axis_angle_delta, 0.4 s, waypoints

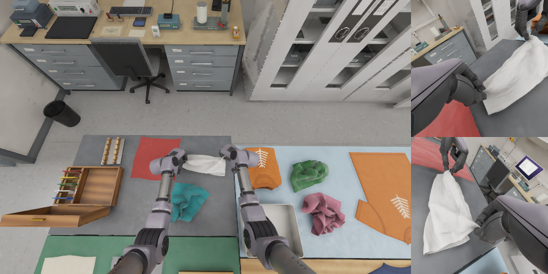R 495 -121 868, 1 5 -100, 74 68 4, 0, tips 16 42 122, 21 57 125, 5 53 124, -12 43 56, -28 40 51. L 489 112 856, -6 -21 -97, -93 38 -3, 0, tips 16 -37 125, 21 -52 126, 5 -49 124, -12 -43 56, -28 -40 51. Base. Camera 220 -2 1772, 41 -1 -91, -3 -100 0

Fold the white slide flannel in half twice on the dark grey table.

right position: 0.3 0.0 1.6; rotation: 0.99 0.10 0.00 3.3; thumb: 0.3 2.1 -1.0; index: -0.1 -1.5 -0.6; middle: 0.0 -1.1 -0.6; ring: 0.0 -0.1 0.1; little: 0.0 -0.1 0.1
left position: 0.4 0.3 2.7; rotation: -0.49 0.00 -0.87 3.5; gripper: 0.0; thumb: 0.3 -3.0 -1.4; index: -0.1 1.7 -0.8; middle: 0.0 1.1 -0.6; ring: 0.0 0.1 0.1; little: 0.0 0.1 0.1
base: 0.0 0.0 0.0
